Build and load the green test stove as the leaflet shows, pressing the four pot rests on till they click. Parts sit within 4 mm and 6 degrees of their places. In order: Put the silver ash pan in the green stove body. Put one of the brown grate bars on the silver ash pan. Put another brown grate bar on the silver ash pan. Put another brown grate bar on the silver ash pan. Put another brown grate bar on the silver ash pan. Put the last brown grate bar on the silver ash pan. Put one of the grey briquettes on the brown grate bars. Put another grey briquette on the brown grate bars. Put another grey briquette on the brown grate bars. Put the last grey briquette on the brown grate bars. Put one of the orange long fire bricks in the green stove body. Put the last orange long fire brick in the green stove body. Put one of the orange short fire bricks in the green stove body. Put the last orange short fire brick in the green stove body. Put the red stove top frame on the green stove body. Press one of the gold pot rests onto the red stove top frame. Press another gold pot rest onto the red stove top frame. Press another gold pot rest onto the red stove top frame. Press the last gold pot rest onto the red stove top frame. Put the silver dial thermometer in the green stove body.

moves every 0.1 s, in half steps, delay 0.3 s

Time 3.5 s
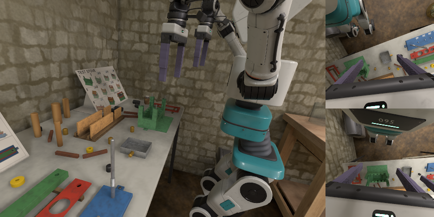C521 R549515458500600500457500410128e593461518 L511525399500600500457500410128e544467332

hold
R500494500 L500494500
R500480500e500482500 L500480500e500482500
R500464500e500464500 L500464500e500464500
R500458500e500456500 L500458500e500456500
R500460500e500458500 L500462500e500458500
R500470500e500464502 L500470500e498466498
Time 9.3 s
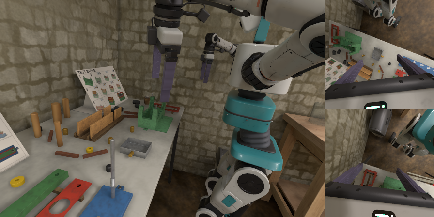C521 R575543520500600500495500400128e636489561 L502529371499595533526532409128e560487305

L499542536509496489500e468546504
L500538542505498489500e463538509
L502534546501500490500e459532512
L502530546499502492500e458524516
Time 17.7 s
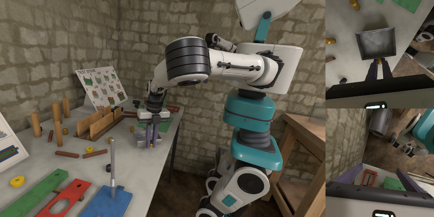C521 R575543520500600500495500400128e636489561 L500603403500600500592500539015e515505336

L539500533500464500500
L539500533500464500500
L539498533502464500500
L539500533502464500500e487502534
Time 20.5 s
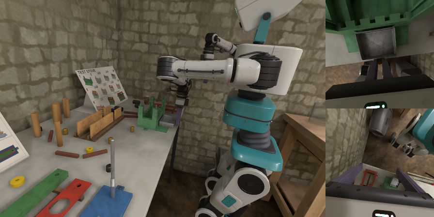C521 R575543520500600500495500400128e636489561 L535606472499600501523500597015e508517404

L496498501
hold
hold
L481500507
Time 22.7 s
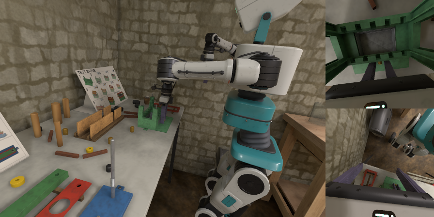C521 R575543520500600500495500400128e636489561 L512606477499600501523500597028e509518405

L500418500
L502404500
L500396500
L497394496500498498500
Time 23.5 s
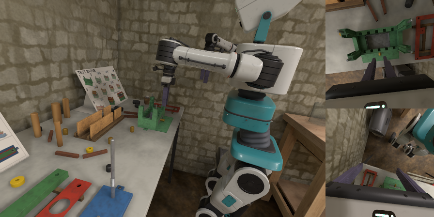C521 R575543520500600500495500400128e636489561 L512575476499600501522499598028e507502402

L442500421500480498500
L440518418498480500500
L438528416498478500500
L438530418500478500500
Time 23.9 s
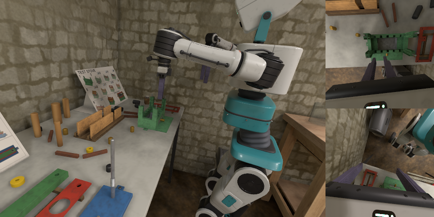C521 R575543520500600500495500400128e636489561 L503564464499600501511499599028e505496391

L438530418500478500500e502510429
L440530418498478500500
L440528418498478500500
L440530418500480500500
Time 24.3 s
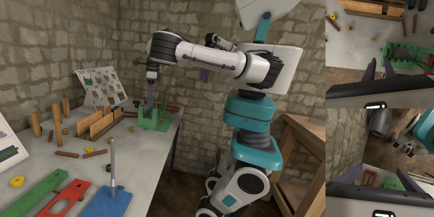C521 R575543520500600500495500400128e636489561 L489570446499600501494499600028e504499374

L438530418500480500500
L438528418500478500500
L440528418500478500500
L440528418498478500500
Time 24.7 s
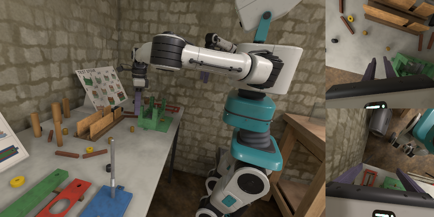C521 R575543520500600500495500400128e636489561 L476577427500600500478500598028e505502360

L438530418498478500500
L438530420500478500500
L440528420500478500500e504510485
L443530423500480502500e503508492
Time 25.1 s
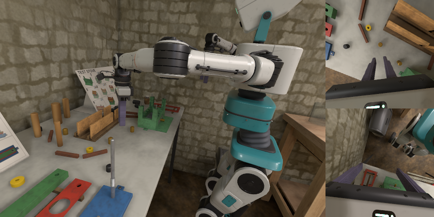C521 R575543520500600500495500400128e636489561 L462583409500600500462500592028e508506351

L455538440498484502500
L470544460498490500500
L485546482500496500500
L495542495
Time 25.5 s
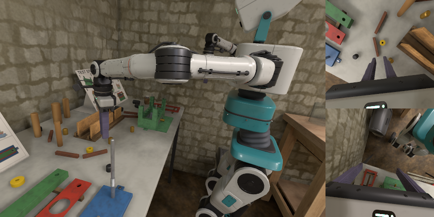C521 R575543520500600500495500400128e636489561 L449590392500600500448500585028e509509348

L498524500
hold
L500500500
hold
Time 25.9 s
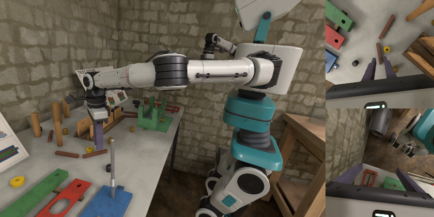C521 R575543520500600500495500400128e636489561 L446600388501600500445500584028e508513350

L500502500
L502516500
L502532500
L500538498
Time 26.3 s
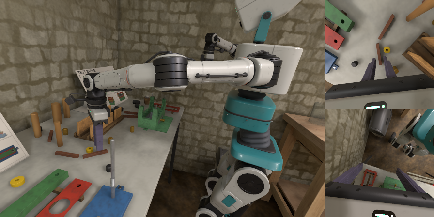C521 R575543520500600500495500400128e636489561 L446600388500600500445500584028e508514350

L500532500
L500518502
L500504500
hold
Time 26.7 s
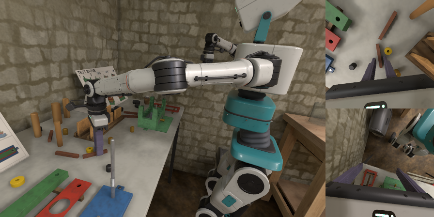C521 R575543520500600500495500400128e636489561 L446607388501600500445500584028e508516351

L500500498500500502472
hold
hold
hold
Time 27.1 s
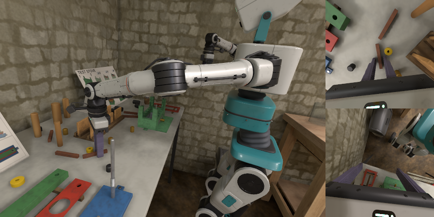C521 R575543520500600500495500400128e636489561 L446608388500600500445500584028e508517352

hold
hold
hold
hold
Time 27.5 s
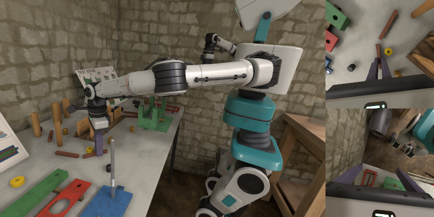C521 R575543520500600500495500400128e636489561 L446608388500600500445500584011e508517351

L500476502
L503452504
L513442520500506500500
L526444541500512498500
L537450565498518498500
L548456582500522500500
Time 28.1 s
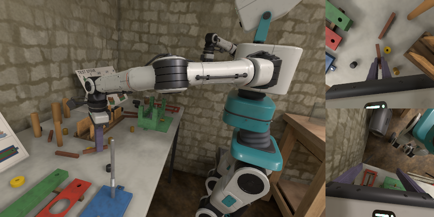C521 R575543520500600500495500400128e636489561 L447601389499600500446499584011e508515350

L553458587500524500500
L552458586500524500500e492474529
L553458587500524498500
L551458588500524498500
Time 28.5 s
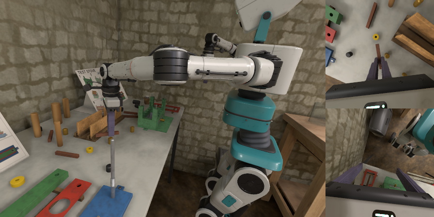C521 R575543520500600500495500400128e636489561 L456591404499600500458500591011e508510350

L553458587500524500500
L553456587502524500500
L550456586502524500500
L550458586500524500500
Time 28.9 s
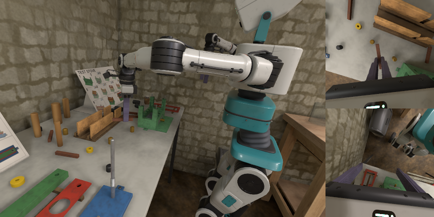C521 R575543520500600500495500400128e636489561 L466583421500600499474501597011e506505358

L553458587500526498500
L553458587500526498500
L553462587500524500500
L553468587500524500500
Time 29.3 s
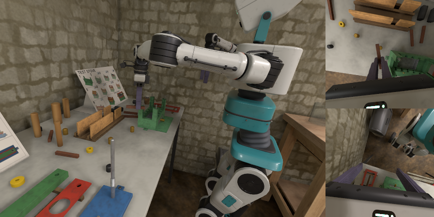C521 R575543520500600500495500400128e636489561 L479572442499600500495500600011e504501370

L548486584502522500500
L543510573502520500500e511498563
L529544550502514500500
L516572528502508502500
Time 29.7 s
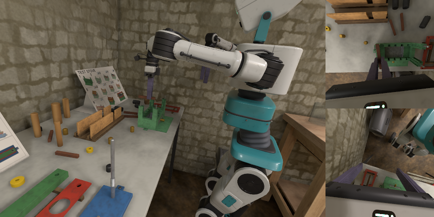C521 R575543520500600500495500400128e636489561 L491564462500600499514501599011e504497386

L508592511
L503594504
L500578500500500500500
L500554500
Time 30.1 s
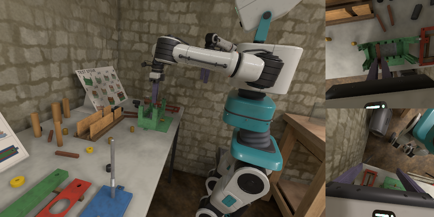C521 R575543520500600500495500400128e636489561 L496576471500600500523500597011e506501397

L500526500
L500508500
hold
hold
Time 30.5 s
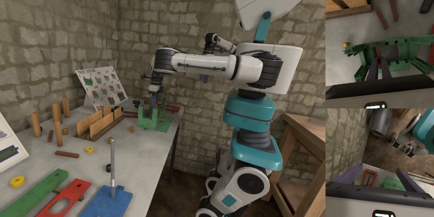C521 R575543520500600500495500400128e636489561 L497591472500600500523500597011e506509399

hold
L500502498
L500506498
L500508498
L500510500
L500510500
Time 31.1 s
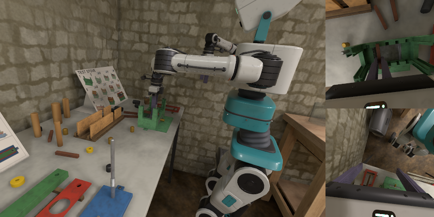C521 R575543520500600500495500400128e636489561 L497592471500600500523500597011e506510398

L500510500
L500510500
L500510500
L498508500
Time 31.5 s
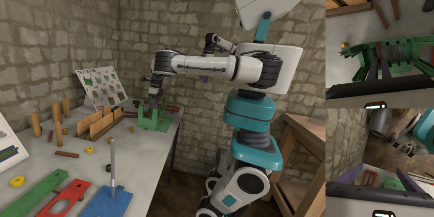C521 R575543520500600500495500400128e636489561 L497594471500600500523500597011e506511399

hold
L500500500
hold
L500500500500500500510
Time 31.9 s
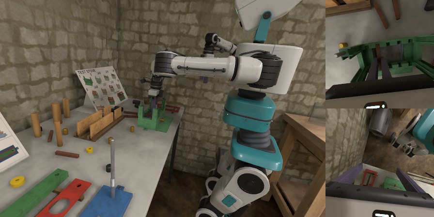C521 R575543520500600500495500400128e636489561 L496596471500600500523500597011e506512399

L500500500500500500509
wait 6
R500500500500500500460 L500476500
R500500500500500500460 L500448500
R500500500500500500460 L500422500
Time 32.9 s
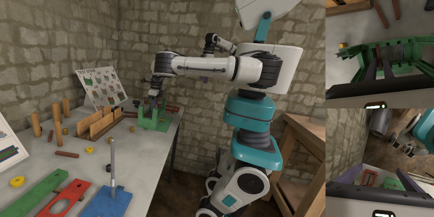C521 R575543520500600500495500400128e636489561 L496596471500600500523500597020e506512399

L501408496
R500500500500500500460 L505404479500506500500
R500500500500500500460 L513412460500514498500
R500500500500500500460 L519426437500522498500
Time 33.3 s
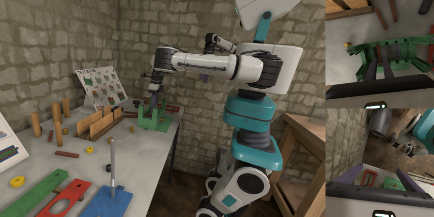C521 R575543520500600500495500400118e636489561 L497586471499600500523500597020e506507398

R500500500500500500460 L523442422498528500500
R500498500500500500474 L526454412498532500500
L527462407498532498500
L527466405498532498500
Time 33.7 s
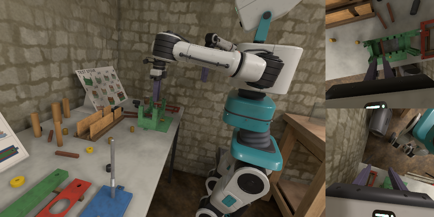C521 R575543520500600500495500400054e636489561 L499567463500600501533500595020e505498388

L529468405500534498500
L529468405500534498500e521490408
L529470405498534498500
R500500500 L529468405498534498500
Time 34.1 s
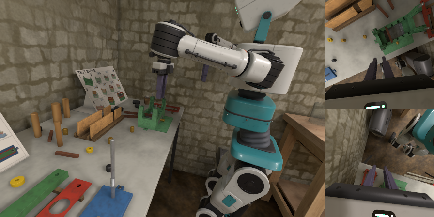C521 R575543520500600500495500400028e636489561 L505557443499600500554500584020e505494368

L527468405498532498500
L527468405498532498500
L526470412498532498500
L521478432498524498500
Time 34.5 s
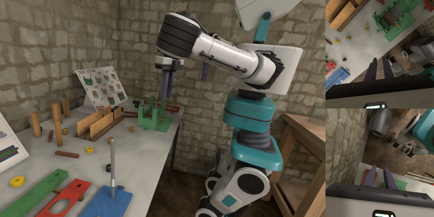C521 R575543520500600500495500400028e636489561 L511550422499600501574500567020e511493347

L514484454498516498500
L507492475498510498500
hold
hold
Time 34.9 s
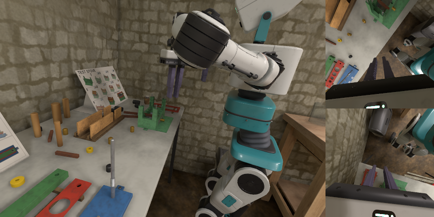C521 R575543520500600500495500400028e636489561 L517544404499600501587500550020e520495331

hold
hold
B501500500
B508500503
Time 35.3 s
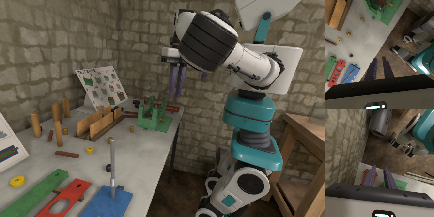C521 R575543520500600500495500400028e636489561 L517543401500600500589500546020e522496328

B521500509
R496502501 B536501516
B548501521
B555501523
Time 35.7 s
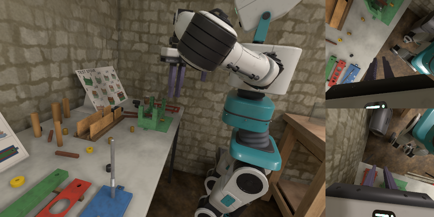C521 R572542521500600500495500400028e635489561 L516542401499600500589500546020e521496329

B556501524
B554501523
B547501521
B536501516
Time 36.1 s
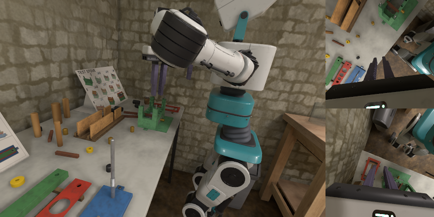C521 R550543526500600500501500400028e609489570 L500543403500600500586500551020e509496331

B522500510
B509500502
B505500487
B509500470
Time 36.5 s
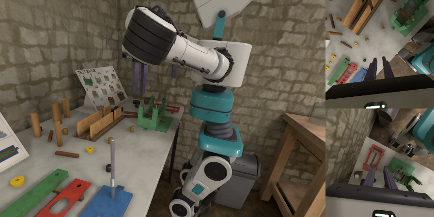C521 R522543530501600500508500400028e580489578 L481543404500600500582500557020e496496333

B514499458
R499502504 L497502505 B515499458
B512500470
R502498498
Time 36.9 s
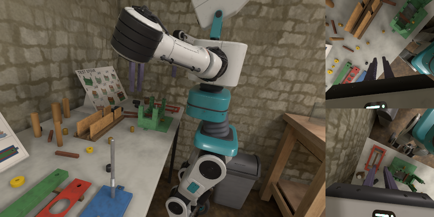C521 R525543534500600500502500400028e581489579 L476543411500600500585500552020e488496337

hold
hold
L500498500
hold
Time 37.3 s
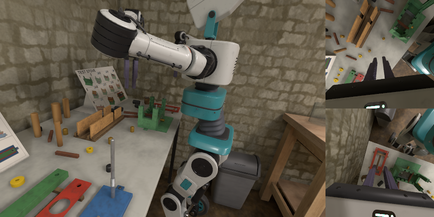C521 R528543539500600500494500400028e590489580 L470543420500600500589500545020e474495348

hold
hold
R478510489
R455524478
R435536467
